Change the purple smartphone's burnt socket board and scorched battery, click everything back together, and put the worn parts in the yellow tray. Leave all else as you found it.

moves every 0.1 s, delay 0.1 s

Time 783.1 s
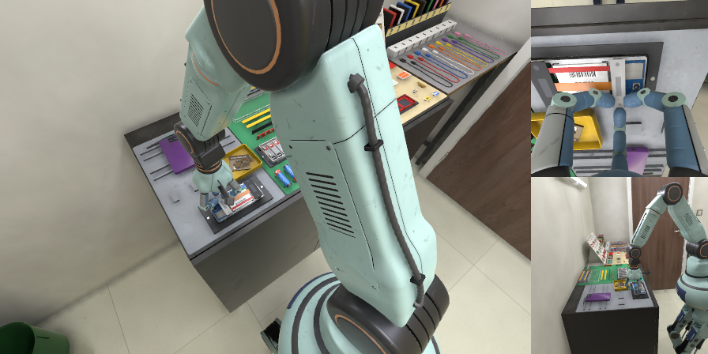C555 R468653340499600500400499496013t500484632i514507632m489507631e505520304

Rt500496500i503502500m497502500
Rt500494500i505503500m495503500
Rt500494500i505503500m493503501
Rt500497500
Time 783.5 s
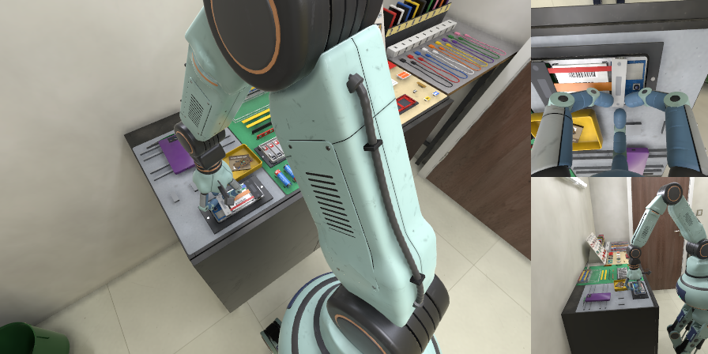C555 R468653340499600500400499496021t500480632i516509632m486509631e505520304

Ri503502501
Ri502502501
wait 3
Ri501501501
hold
R500501500i501501502
hold
hold
R500495500
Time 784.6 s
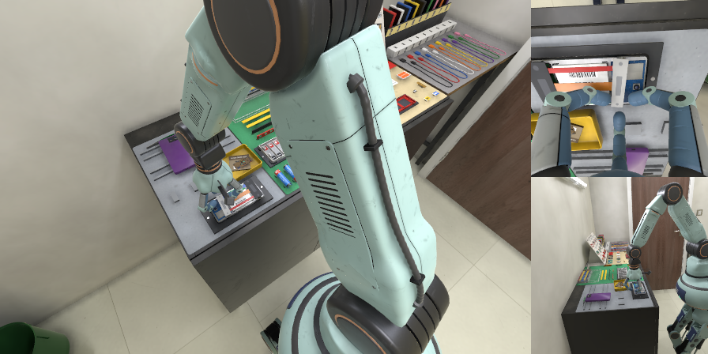C555 R468653340499600500400499496027t500478632i519511632m482510632e505520304

R501491500
R502493498i500500499
R503498496500499500500t500505500i495497499m504498500
R503500494
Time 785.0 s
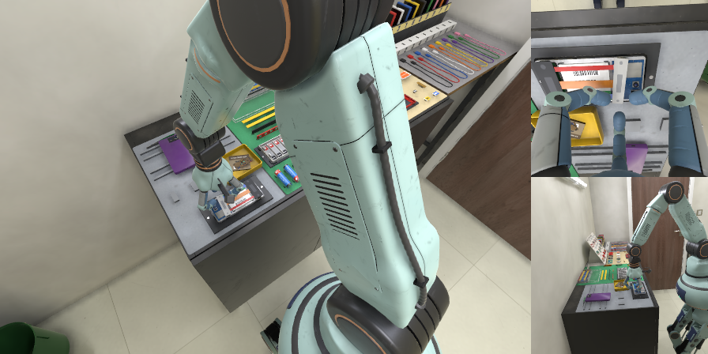C555 R469650340499600500400499496028t500478632i520512633m482510632e507518302

R504500494500498499500i495497500
R505500494t500503501i495497500m504498501
R504500494500499500500t500503501i495497500m504498501
R504500494500499500500t500504500i495497499m504498500
